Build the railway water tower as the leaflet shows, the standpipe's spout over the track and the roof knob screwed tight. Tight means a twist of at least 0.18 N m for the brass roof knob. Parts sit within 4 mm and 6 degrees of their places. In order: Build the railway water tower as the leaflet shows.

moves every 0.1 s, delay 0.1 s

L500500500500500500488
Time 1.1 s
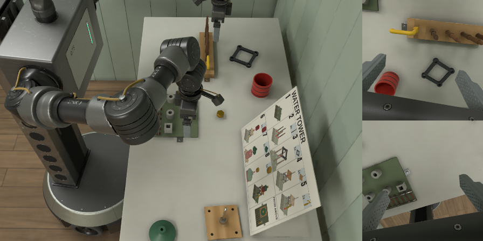C556 R506749420500600500485500401110e473673370 L535754532500600500515500599110e492669573

R500502495500497500500 L499502501500503500500
R499505487500493500500e493494492 L497506503500509500468
R498509477500486500500e486486487 L495510506500518500500
R498511469500478500500e482482484 L493513508500528500467
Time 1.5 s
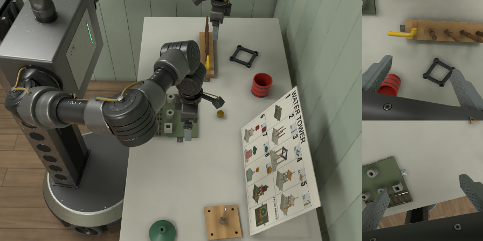C556 R506750417500600500492500400110e472672369 L535756533500600500524500597084e492669574

R497511469500477500500e484487484 L492514509500535500500
R498509476500483500500e489496486 L492515509500540500478
R499506485500491500500e494501490 L493515509500541500500e498510511
L493516509500542500500e499512512
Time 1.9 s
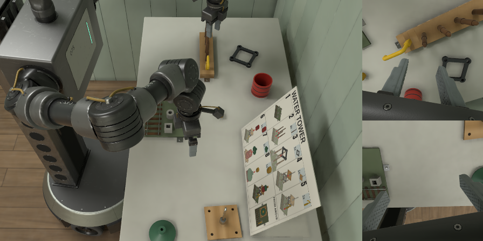C556 R505754406500600500519500402110e466667363 L531762536500600500568500573042e491671577

L493515509500540500500
L493515510500538500500e499512512
L493514508500531500500e499514512
L494511507500522500500
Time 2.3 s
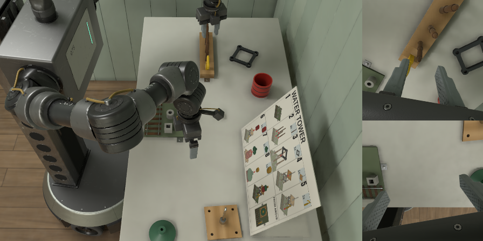C556 R505755405500600500521500402110e465668362 L529768540500600500597500526042e491675582

L497507504500512500500
hold
hold
hold
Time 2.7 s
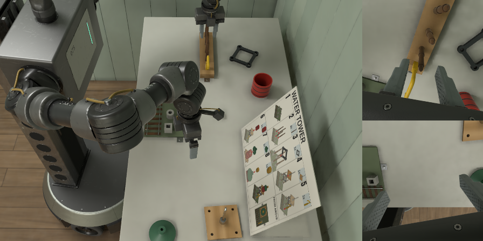C556 R505755405500600500520500402110e465668362 L528771542500600500599500511042e490678585

L500507494500500500497
L500516490500500500489
L501530492
L501539497e511531500
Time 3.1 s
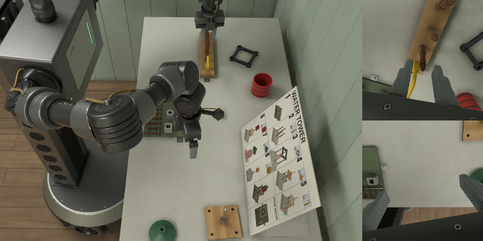C556 R505755405500600500520500402110e465668362 L528775539500600500599500511031e492680583

L500537500e509531501
L500526501
L500513500500500499500
L499504499500500499469
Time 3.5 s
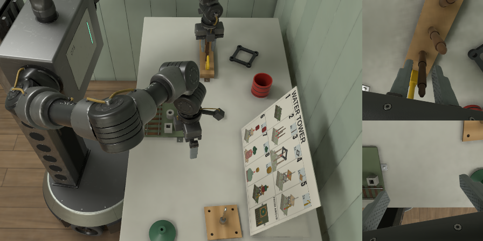C556 R505755405500600500520500402110e465668362 L528789539499600500599501511031e496690582

hold
hold
hold
hold
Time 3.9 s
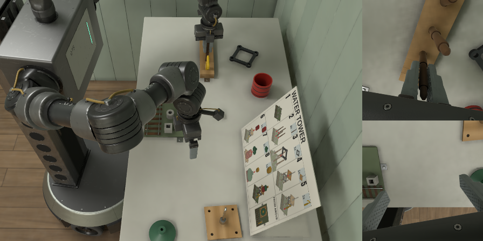C556 R505755405500600500520500402110e465668362 L528789539500600500599500511010e496691583

hold
L500499500
L500492500
L499483500
L495475499
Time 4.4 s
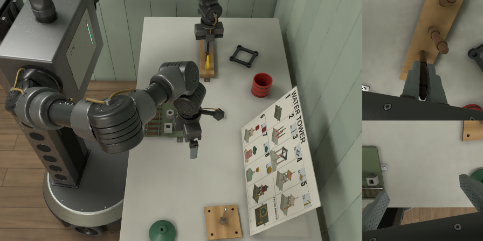C556 R505755405500600500520500402110e465668362 L528787539500600500599500511010e495691583

L489472496500501500500
L474473489500502501500
L461477481500503501500
L453482473500504501500e498484493
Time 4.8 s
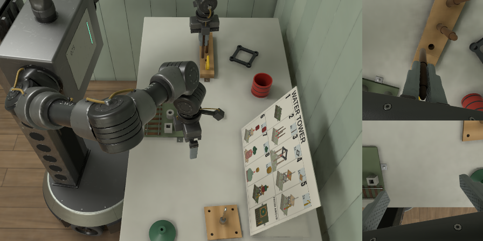C556 R505755405500600500520500402110e465668362 L521776536500600500600500509010e493685585

L452485466500505501500e503482484
L454487459500506501500
L457490453500506501500
L463495449500506501500
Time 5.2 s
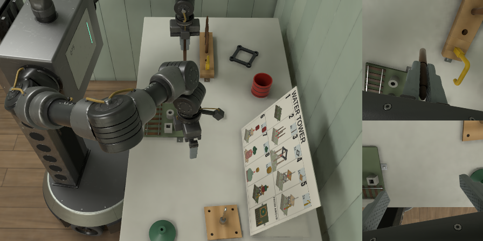C556 R505755405500600500520500402110e465667362 L501770522500600500600500502010e493678579

L468498445500506501500e517490442
L475502441500506500500e517494435
L481505440499506500500e513498433
L488509439499506501500
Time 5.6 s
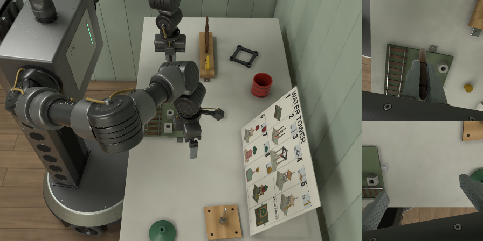C556 R505755405500600500520500402110e465668362 L489770499500600501600500494010e500674556

L495512439499505501500
L501515444500504500500
L505516451499504499500
L506515465
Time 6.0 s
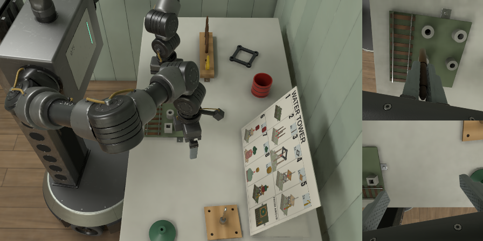C556 R505755405500600500520500402110e465667362 L487775475499600501599501487010e503677530

L505512480
L503507492
L501503498500500500500
hold
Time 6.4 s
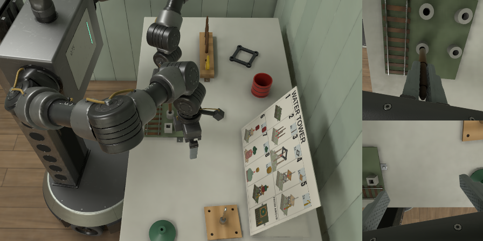C556 R505755405500600500520500402110e465667362 L489779467500600500599500485010e503682520

hold
hold
L500504500500501500500
L499510500e500504496
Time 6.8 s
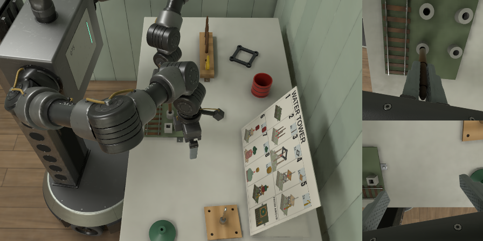C556 R505755405500600500520500402110e465667362 L489779467500600500599500485010e503682520

L499515499
L500518499
L500518500
L500515501
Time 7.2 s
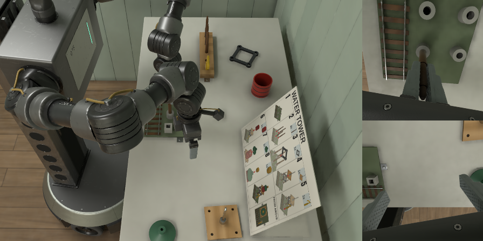C556 R505755405500600500520500402110e465668362 L489786467500600500599500484010e504686518

L500508501
hold
hold
L500502500500500500519
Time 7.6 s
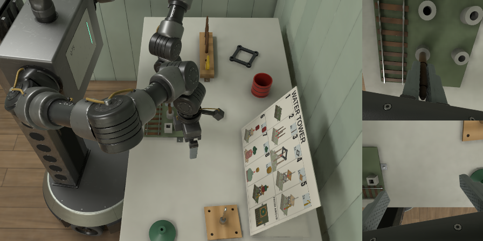C556 R505755405500600500520500402110e465668362 L489788467500600500599500484010e505689518

hold
hold
hold
hold
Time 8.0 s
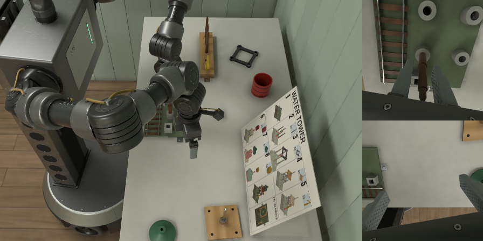C556 R505755405500600500520500402110e465668362 L489789467500600500599500484029e505689518

L499499500
L499494500
L500486500
L500474500
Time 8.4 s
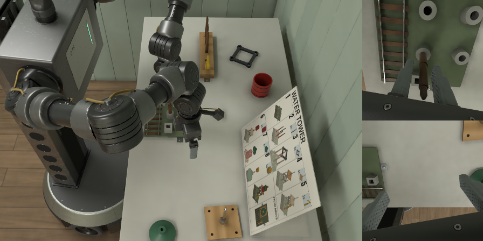C556 R505755405500600500520500402110e465668362 L488788467500600500599500484029e505689518

L500460500
L502454504500500500503
L505456511e490465519
L510465525501500500506
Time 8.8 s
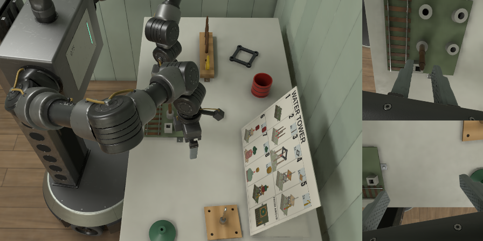C556 R505755405500600500520500402110e465668362 L489772468500600500599500484029e502678521

L518474540
L523483553
L525490558
L526494559500500500505e492497560
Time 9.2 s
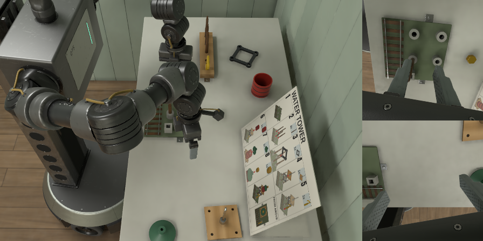C556 R505755405500600500520500402110e465668362 L497762485500600500599500484035e500670539

L526497558e490501557
L525499557e488503554
L526502559e486506551
L526504559e485508547
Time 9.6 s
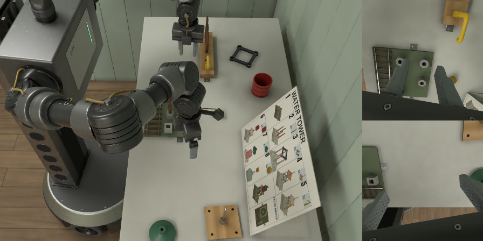C556 R505755405500600500520500402110e465668362 L508761509500600500599500484040e497670563

L526506559e485511543
L526508558500500500503e485512539
L526511557e486513535
L524514554e488514529
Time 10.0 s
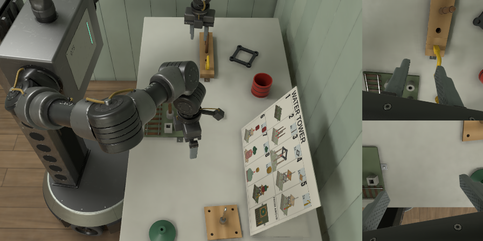C556 R505755405500600500520500402110e465668362 L519764533499600499599500484040e490674581

L522517550e490514523
L518516540
L513512528
L507507515
